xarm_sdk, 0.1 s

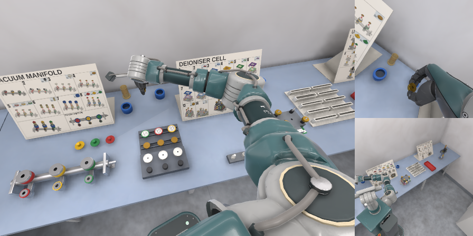R 663 -133 177, 1 -1 -100, 97 -25 2, 17, tips 15 30 124, 23 61 126, 6 62 125, -10 42 56, -22 42 51. Base. Head -27 55. Camera 119 -36 712, 51 -26 -82, -45 -89 0
arm.set_servo_cartesian([662.7, -133.2, 177.5, 179.1, 0.2, 75.7])
arm.set_gripper_position(150)
arm.move_thumb(15.5, 29.7, 124.2)
arm.move_index(23.4, 61.5, 125.5)
arm.move_middle(5.6, 61.9, 125.0)
arm.move_ring(-10.1, 42.4, 55.9)
arm.move_little(-21.8, 41.6, 50.9)
base.move(0.0, 0.0, 0.0)
head.move(-26.8, 55.0)

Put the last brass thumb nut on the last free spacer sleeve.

arm.set_servo_cartesian([624.2, -123.3, 191.5, 179.4, 0.3, 75.7])
arm.set_gripper_position(14)
arm.move_thumb(16.5, 48.7, 118.2)
arm.move_index(22.2, 52.3, 122.8)
arm.move_middle(5.7, 52.4, 121.0)
arm.move_ring(-10.1, 42.8, 55.4)
arm.move_little(-21.2, 41.1, 51.2)
base.move(0.0, -0.1, 0.0)
